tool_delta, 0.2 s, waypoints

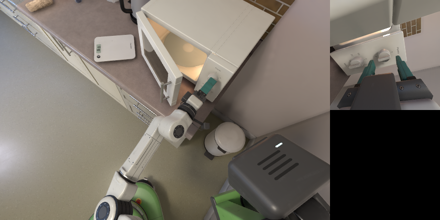R 188 554 315, 64 0 77, 8 -99 -6, 61. Camera 1659, 3 93 36, 100 -4 0

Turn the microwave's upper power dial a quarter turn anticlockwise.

R505498517500501490500
